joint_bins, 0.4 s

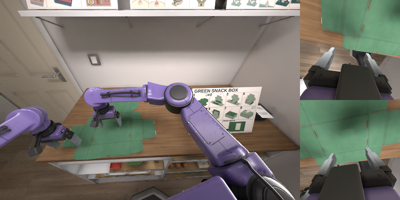R joints 105 -3 74 67 -39 -100 108, 507 86 125, -1 -3 -100, -18 -98 3, 94. L joints 98 71 85 113 -48 -107 64, 459 293 120, -2 -9 -100, -20 -98 9, 94. Torso joints 752. Base. Head -18 43. Camera 130 -26 613, 70 -23 -68, -31 -95 0

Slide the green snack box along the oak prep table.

124 128 131 126 124 125 130 255 128 128 128 128 127 129 128 255 129 128 128 128 128 128
